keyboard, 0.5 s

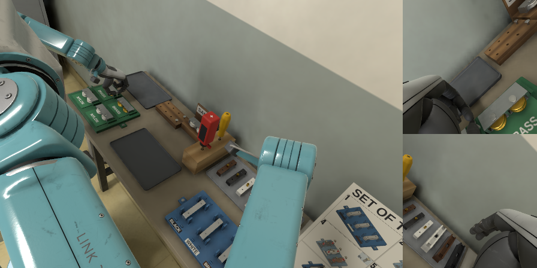R 230 442 288, 0 100 0, 74 0 67, 96, tips 15 -12 123, 21 106 124, 4 106 125. L -230 651 810, 0 100 1, -75 1 -67, 1, tips 18 -33 106, 19 -54 108, 6 -43 71. Base. Camera 706, 12 71 70, 99 -17 0

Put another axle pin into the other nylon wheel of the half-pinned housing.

L> a105 w12 x1
